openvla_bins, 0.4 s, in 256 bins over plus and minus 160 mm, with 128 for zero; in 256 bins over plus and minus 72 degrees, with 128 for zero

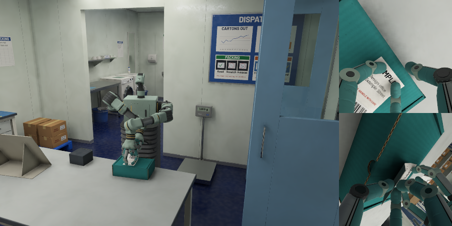R -240 277 1685, -16 83 -53, -13 -55 -83, 4, tips 0 -11 146, 8 6 146, -8 6 146. L -260 315 1594, -9 100 1, -25 -1 -97, 35, tips 0 26 146, 22 -13 146, -22 -13 146. Base. Camera 1619, 1 -97 -26

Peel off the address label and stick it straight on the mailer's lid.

129 128 135 128 128 128 39 128 121 129 132 129 129 124 130 129 128 128 128 128 128 128 73 128 128 128 129 127 129 128 128 129 128 128 128
